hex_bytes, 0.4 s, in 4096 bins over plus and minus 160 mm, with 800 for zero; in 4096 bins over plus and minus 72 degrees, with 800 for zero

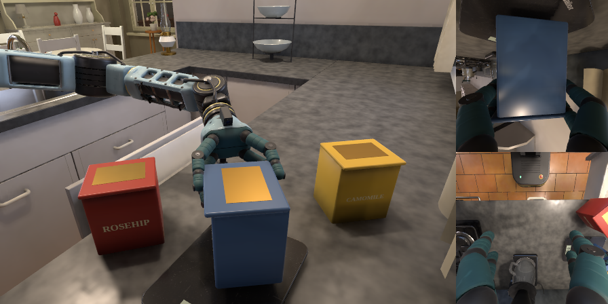R -322 87 160, 0 100 0, 52 0 85, 112, tips 19 -66 131, 19 66 131, -19 66 131, -19 -66 131. L 15 234 349, 22 29 -93, 97 0 23, 86, tips 19 51 131, 19 -51 132, -19 -61 131, -19 51 132. Camera 1283, -1 46 89, 100 2 0

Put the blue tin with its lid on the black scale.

80080180080080080000080080080080080080080080080080080080089B7D97FF8008008005BC7FC8B87FC8006F180E8006C37F18008F47FD
